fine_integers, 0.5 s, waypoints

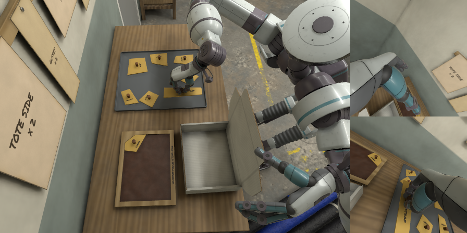R 631 -91 992, -1 -1 -100, 95 -32 -1, 6, tips 21 41 153, 34 67 155, 9 68 154. L 563 424 1285, 73 -60 -33, -59 -80 15, 119, tips 21 13 152, 30 -130 154, 6 -130 154. Base. Camera 768 520 1834, -8 -49 -87, -98 19 -1
63058,-9085,99183,-25522,-18282,208,586,2079,4129,15317,3384,6666,15548,892,6844,15419,56266,42408,128466,21598,-5868,14398,11900,2138,1350,15194,2993,-12958,15360,578,-13009,15448,0,0,0

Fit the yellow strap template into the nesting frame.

66269,-2764,106378,-20734,-23482,-124,0,2120,4477,15228,3319,6455,15425,888,6835,15379,56277,42345,128491,21595,-5876,14397,11900,2133,1348,15194,2994,-12955,15362,578,-13005,15449,-22,-7,-4
